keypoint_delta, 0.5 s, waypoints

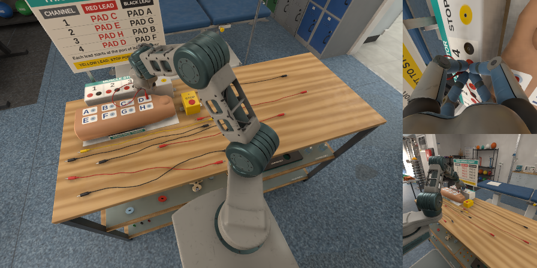R -265 581 681, -29 79 55, -55 33 -77, 8, tips 0 -17 156, 11 0 154, 0 10 153, -15 0 156. Base. Head -18 56. Camera 1526, 0 83 56, 100 0 0

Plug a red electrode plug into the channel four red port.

R497502499495503494504498506t500508496i494500497m500494497r512500494 B500500500 E501500
